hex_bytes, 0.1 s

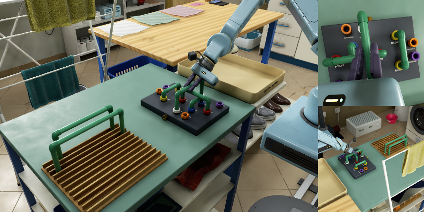R 109 494 900, -62 68 -39, -69 -25 67, 13. Camera 612, 0 54 84, 100 0 0

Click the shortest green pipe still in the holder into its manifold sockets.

7FC8017FD7FD8067F8A31
